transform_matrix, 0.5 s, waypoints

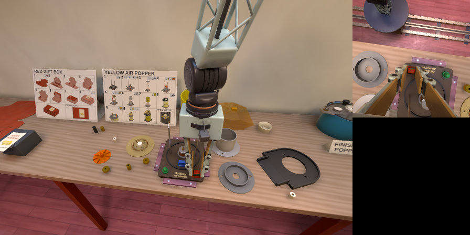R 538 340 46, -14 0 -99, 0 100 0, 27. Base. Camera 202 349 545, 77 13 -62, 14 -99 -3
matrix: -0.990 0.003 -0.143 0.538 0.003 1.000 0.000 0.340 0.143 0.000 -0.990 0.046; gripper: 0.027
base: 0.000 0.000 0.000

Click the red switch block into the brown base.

matrix: -0.990 0.003 -0.141 0.538 0.003 1.000 0.003 0.340 0.141 0.002 -0.990 0.045; gripper: 0.042
